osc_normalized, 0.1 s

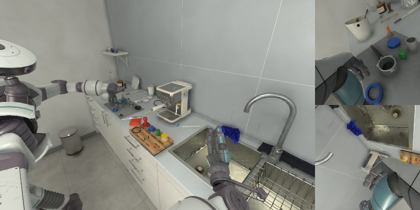R 682 -590 325, 52 49 70, 47 53 -71, 36, tips 21 30 153, 34 86 155, 9 86 155. L 664 480 57, 0 -1 -100, -1 -100 1, 78, tips 21 -9 154, 34 -107 154, 9 -108 155. Base. Camera 217 -811 696, 55 71 -45, 77 -63 -5

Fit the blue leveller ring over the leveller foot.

[0.000, 0.000, 0.000, 0.000, 0.000, 0.000, 0.40, 0.000, 0.000, 0.000, 0.000, 0.000, 0.000, 0.000, 0.000, 0.000, 0.000, 0.000, 0.000, 0.000, 0.000, 0.000, -0.32, 0.000, 0.000, 0.000, 0.000, 0.000, 0.000, 0.000, 0.000, 0.000, 0.000, 0.000, 0.000]
